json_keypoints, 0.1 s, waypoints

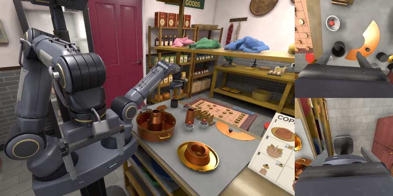R 374 -39 1173, 0 0 -100, 0 -100 0, 110. L -99 776 992, 0 -1 -100, 0 -100 1, 83. Base. Camera 664 -105 1458, -73 56 -40, 61 79 -1
{"right": {"points": [374.5, -38.8, 1292.5, 374.5, 26.1, 1172.5, 374.5, -103.9, 1172.6]}, "left": {"points": [-98.7, 777.5, 1112.3, -99.3, 725.1, 992.7, -99.0, 827.8, 991.8]}, "base": [0.0, 0.0, 0.000]}

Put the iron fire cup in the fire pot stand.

{"right": {"points": [374.8, -39.1, 1292.5, 374.9, 25.9, 1172.4, 374.9, -104.1, 1172.5]}, "left": {"points": [-117.2, 790.1, 1098.7, -117.3, 738.6, 978.7, -117.3, 841.3, 978.6]}}
